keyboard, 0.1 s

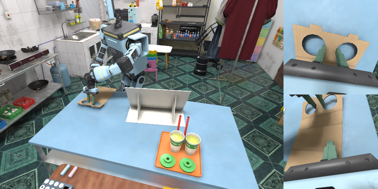R -431 769 1268, 8 63 -77, -99 15 2, 0. L -410 759 1064, -7 97 -25, -96 0 27, 32. Base. Camera 1627, 0 54 84, 100 0 0

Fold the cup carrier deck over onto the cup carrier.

L> r4 w2 k4 j1 x10
